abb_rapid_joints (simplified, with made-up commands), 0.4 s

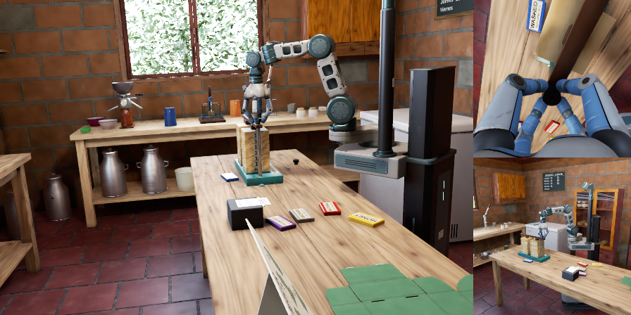R joints -63 40 11 94 0 76 170, 476 293 299, 0 0 -100, -84 -54 0, 26, tips 0 -23 157, 22 0 156, 0 23 157, -23 0 157. Torso joints 595. Base. Camera -838 1658 567, 71 -66 -22, -69 -72 -5
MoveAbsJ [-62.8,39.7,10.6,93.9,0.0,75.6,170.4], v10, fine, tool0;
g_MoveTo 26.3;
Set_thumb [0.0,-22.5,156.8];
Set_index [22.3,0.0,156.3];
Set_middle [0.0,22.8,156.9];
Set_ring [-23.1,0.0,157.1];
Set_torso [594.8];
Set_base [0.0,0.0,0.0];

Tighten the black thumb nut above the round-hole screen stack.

MoveAbsJ [-60.6,36.9,9.6,94.9,0.1,75.6,153.7], v30, fine, tool0;
g_MoveTo 42.5;
Set_thumb [0.0,-31.4,156.8];
Set_index [31.5,0.0,156.5];
Set_middle [0.0,31.5,157.1];
Set_ring [-33.3,0.0,157.0];
Set_base [0.1,0.0,0.0];
